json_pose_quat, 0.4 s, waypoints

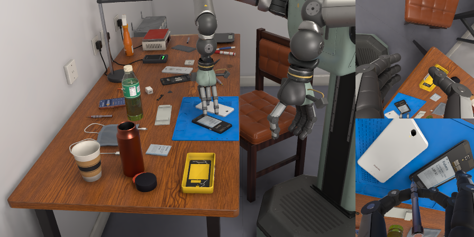R 447 -232 65, 9 -1 -100, 18 98 0, 5, tips 0 -13 129, 23 81 144, 0 10 131, -23 81 144. L 472 291 216, 18 0 -98, 98 -2 18, 52, tips 0 36 145, 23 -34 146, 0 -34 146, -23 -34 146. Base. Camera 1056 971 770, -33 -80 -49, -90 42 -8
{"right": {"position": [0.447, -0.232, 0.065], "rotation": [0.044, 0.088, 0.995, -0.002], "gripper": 0.005, "thumb": [0.000, -0.013, 0.129], "index": [0.023, 0.081, 0.144], "middle": [0.000, 0.010, 0.131], "ring": [-0.023, 0.081, 0.144]}, "left": {"position": [0.472, 0.291, 0.216], "rotation": [0.063, 0.709, 0.699, 0.067], "gripper": 0.052, "thumb": [0.000, 0.036, 0.145], "index": [0.023, -0.034, 0.146], "middle": [0.000, -0.034, 0.146], "ring": [-0.023, -0.034, 0.146]}, "base": [0.000, 0.000, 0.000]}

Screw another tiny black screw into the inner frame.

{"right": {"position": [0.443, -0.232, 0.065], "rotation": [0.039, -0.381, 0.923, 0.018], "gripper": 0.000, "thumb": [0.000, 0.009, 0.112], "index": [0.023, 0.082, 0.144], "middle": [0.000, -0.023, 0.099], "ring": [-0.023, 0.082, 0.144]}, "left": {"middle": [0.000, -0.034, 0.147], "ring": [-0.023, -0.034, 0.147]}}
